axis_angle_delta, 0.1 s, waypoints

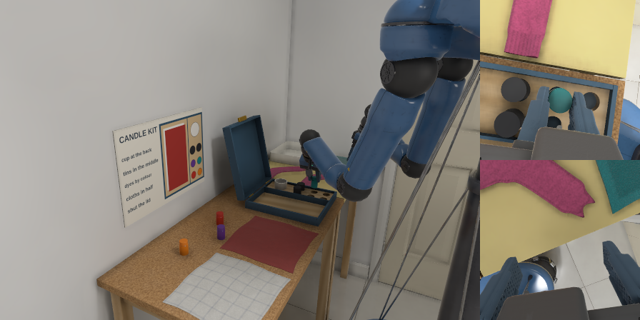R 427 -419 133, 26 0 -97, 0 -100 0, 94. L 485 -154 94, 11 -48 -87, -98 -22 0, 26. Base. Camera -150 1036 626, 63 -71 -33, -75 -66 0

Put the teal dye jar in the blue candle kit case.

right position: 0.0 0.1 0.0
left position: -0.1 -0.3 -1.1; rotation: -0.95 -0.16 0.27 0.2; gripper: 1.6
